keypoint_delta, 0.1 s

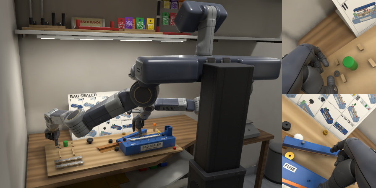R -5 575 1303, 1 100 -3, -41 3 91, 63, tips 16 -7 125, 15 100 125, 6 44 75, -10 40 66, -21 39 59. L -467 622 1224, 0 100 0, 43 0 -90, 12, tips 17 -28 106, 17 -66 108, 6 -44 74, -10 -41 66, -22 -39 59. Base. Camera 657, 1 25 97, 100 -3 0

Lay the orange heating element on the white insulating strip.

R500493500493500514505499486t499511499i500487496m500500500r500500500l501500501 L500500500t500500500i500500500m500500500r500500500l500500500 B500500500
